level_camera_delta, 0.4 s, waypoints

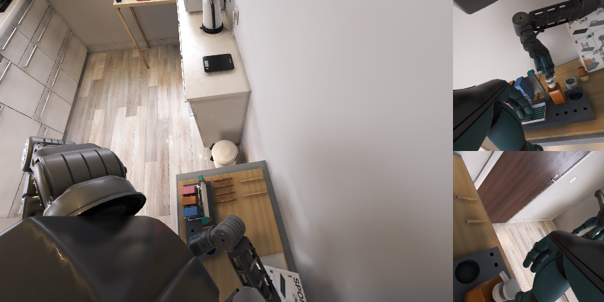R -98 693 -86, -18 97 18, -79 -4 -61, 40, tips 15 20 124, 24 74 125, 6 75 125, -10 40 67. L -342 645 -129, 20 98 5, -82 20 -53, 52, tips 15 -13 125, 23 -81 126, 7 -80 125, -10 -40 66. Base. Camera 888, 0 92 39, 100 0 0

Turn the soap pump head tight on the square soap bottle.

R511510505507471501500t500500500i500501500m500500501r500500500 L499500500500500500501m500501500r500500500 B500500500
